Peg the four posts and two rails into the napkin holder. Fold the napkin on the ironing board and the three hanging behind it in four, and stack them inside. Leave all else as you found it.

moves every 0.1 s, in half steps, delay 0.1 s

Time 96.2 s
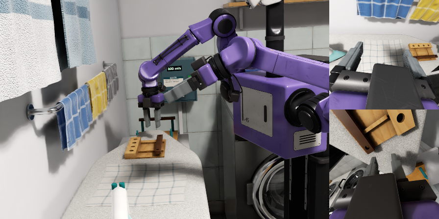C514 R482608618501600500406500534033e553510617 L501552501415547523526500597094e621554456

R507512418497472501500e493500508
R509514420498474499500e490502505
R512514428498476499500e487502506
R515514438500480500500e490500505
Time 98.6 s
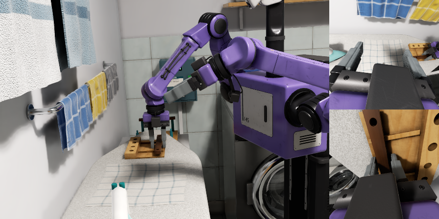C514 R487619590500600500400500503033e545512619 L501552501415547523526500597094e621554456

hold
hold
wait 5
R500480500
R499460504500502500500
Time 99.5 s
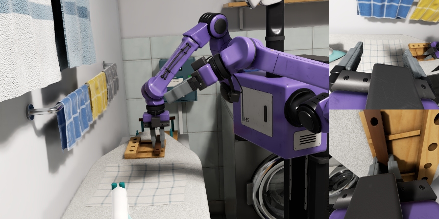C514 R487619590501600500400501503021e545512619 L501552501415547523526500597094e621554456

R490454524499508502500
R482466551500514500500e516490520
R480484571500526500500
R484496581501536498500
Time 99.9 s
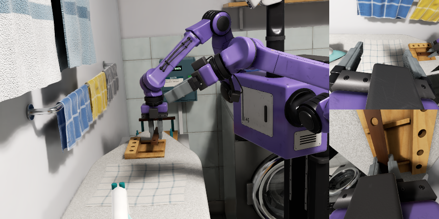C514 R485612594500600500400500507021e548510622 L502552501415547523526500597094e621554456

R488502585500542500500
R491502586502542501500
R491502586502542501500
R491502586502544501500
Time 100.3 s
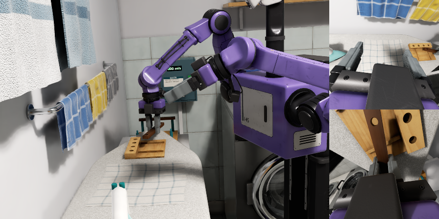C514 R482611609500600499405500531021e549509626 L501552501415547523526500597094e621554456

R489504585500544500500
R489504585500544500500
R491504586502544501500e494500504
R492504584503542499500e493502502
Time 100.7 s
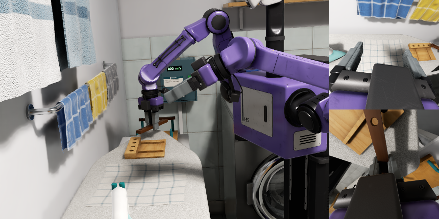C514 R480611627500600499419501559021e549508629 L501552501415547523526500597094e621554456

R494504578503542499500e490502503
R496506573500540500500e489502507
R497508569502538501500e489502507
R500510568502538501500e487502508
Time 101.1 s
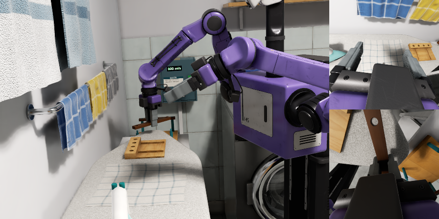C514 R479612641500600499437501578021e547509630 L501552501415547523526500597094e621554456

R498510567502538501500e484504509
R498508567500538500500e483504511
R498508567500538500500
R499508570500538500500
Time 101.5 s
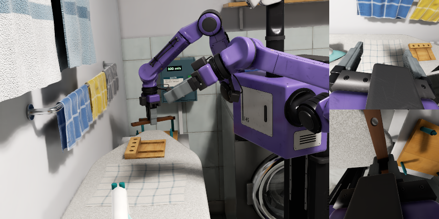C514 R479613654500600500458500591021e544509633 L501552501415547523526500597094e621554456

R499510570502538501500
R500510568502538501500
R498508567502538501500
R499510565500536500500
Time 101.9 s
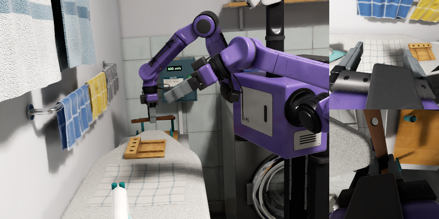C514 R479614666500600500481500598021e540511636 L501552501415547523526500597094e621554456

R499518559500528500500
R499528551500520500500
R501534545500516500500
R501536540500514500500
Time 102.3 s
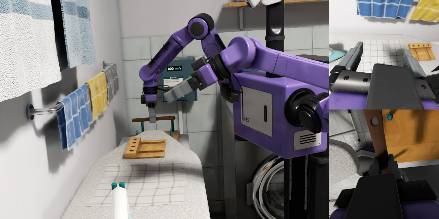C514 R478618677500600499499501600021e535513640 L501552501415547523526500597094e621554456

R501538528
R500538513502504501500
R499538502
R501536498
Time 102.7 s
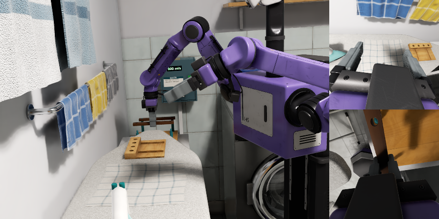C514 R478624681500600500504500600021e531515644 L501552501415547523526500597094e621554456

R501526498
hold
hold
hold
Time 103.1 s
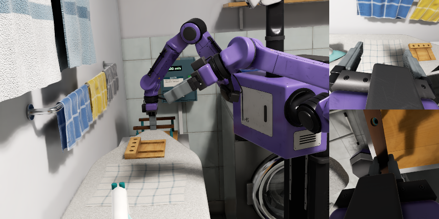C514 R478628681500600500504500600021e528517645 L501552501415547523526500597094e621554456

hold
R502506501
R502510501
R502514501
R500516500
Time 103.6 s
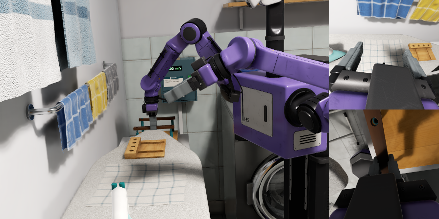C514 R479629681500600500504500600021e528517646 L501552501415547523526500597094e621554456

R500516500
R500516500
R500516500
R500516500
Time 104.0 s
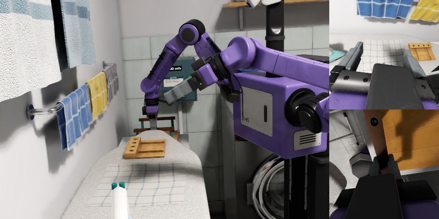C514 R479632681500600500504500600021e527518646 L501552501415547523526500597094e621554456

R500516500
R500516500
R500516500
R500520500
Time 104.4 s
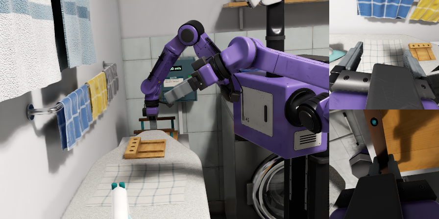C514 R479633681500600500504500600021e526519647 L502552500415547523526500597094e621554456

R499522502
hold
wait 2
R500512500e498502493
R500504500499500497521
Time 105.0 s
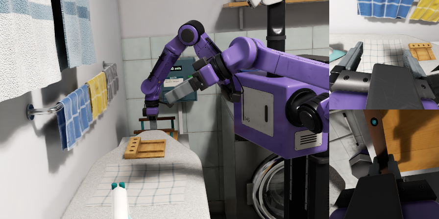C514 R479633681499600500504500600021e525519647 L502552500415546523526500597094e621554456

hold
R502502501
R502500501
hold
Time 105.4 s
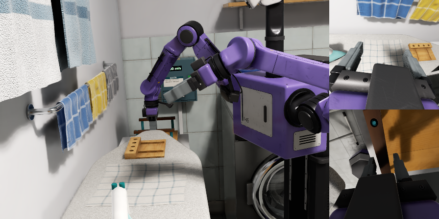C514 R479634681500600500504500600042e525519646 L501552501415547523526500597094e621554456

hold
hold
hold
hold
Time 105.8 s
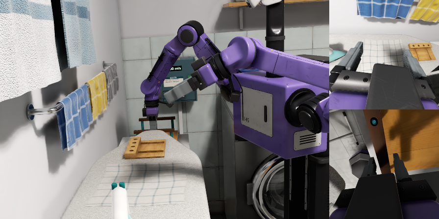C514 R479633681500600500504500600042e525519646 L501552501415547523526500597094e621554456

hold
R500498500 L500498500
R500486500e503482499 L500488500e498482499
R500470500e503464499 L500470500e500464500
R500452500e503450499 L502454501e499450502
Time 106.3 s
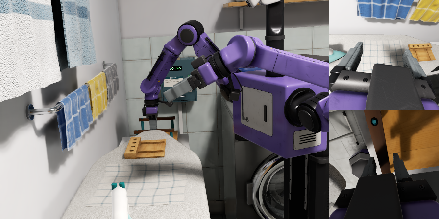C514 R479632681501600500504500600042e526518646 L501550501415547523526500597094e621553456

R500442500e508444496 L502442501e497442503
R500442500e508444496 L500442500e497442503
R500450500e505446498 L500448500e497446501
R500456500e501450498 L500456500e500450500
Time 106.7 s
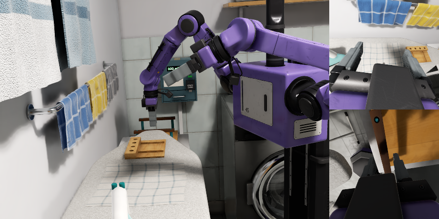C514 R479622681500600500504500600042e526509646 L502541501415547523526500597094e621544456

R500456500e501450498 L500456500e500450500
R500454500e503450499 L500454500e500448500
R500458500e500452500 L500458500e498452499
R500472500e497460503 L500472500e501462498
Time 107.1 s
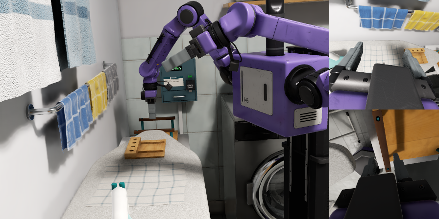C514 R479613681500600500504500600042e526500646 L501532501415547523526500597094e621535456

Re497478503 Le501480498
hold
hold
hold
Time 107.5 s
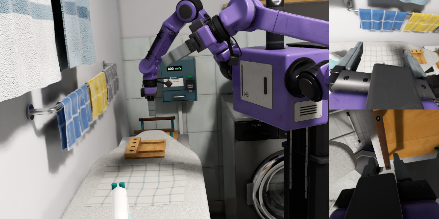C514 R479610681500600500504500600042e525495646 L501528501415547523526500597094e621530456

hold
R505488474499490502500 L501522498494510494460
R508474448499482502500 L498542493488522487460e483510494
R509464427500476500500 L498558489483530481460e479510493
R510460423502474501500 L499562485484530480483e474506495
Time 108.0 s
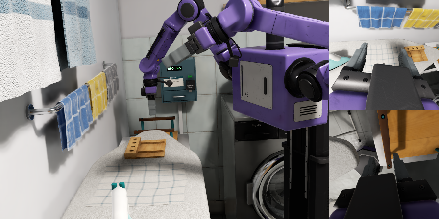C514 R479608677500600499499501600042e528493644 L501531501418551526532502595059e620531455

R510462423500474500500 L498562487483530481500e479496499
R509464425500474500500 L497560490483530481500e477492500
R510476417498470499500 L499558491483532481500
R511488402498464499500 L497558490483530481500
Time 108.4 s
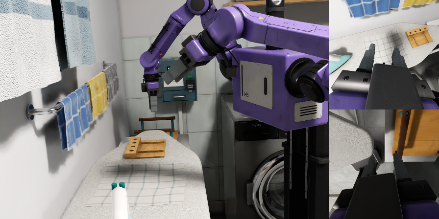C514 R481601665499600500484499599042e536489636 L501541498429562534548507588042e616531455

R512496392498460499500 L498560487483530481500
R511496389500458500500 L499560485483530481500
R513498390500458500500e532494462 L499560485484530480500
R513498390498458499500e529496466 L498558487483530481500
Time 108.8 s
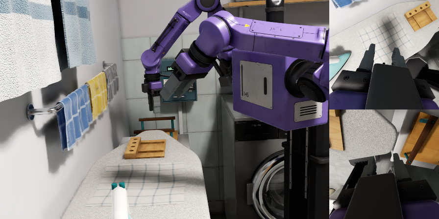C514 R483598647499600500463500593042e543486629 L500552496444573539565509576042e610529455

R513498390498460499500 L498558487483530481500
R511498389498460499500 L499558485483530481500
R511496389498460499500 L499558485483530481500
R511498389498458499500 L499558485483530481500
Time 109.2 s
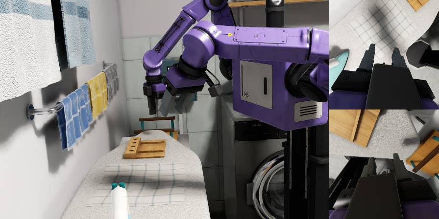C514 R485597627499600501440499580042e548486623 L500562494462583540579507561042e602527457

R511496389498458499500 L499558485483530481500
R513498390498458499500 L500556483481530481500
R518504388498462499500e496504494 L499556485479528486500
R520508386498464499500e485504501 L498558487477528492500
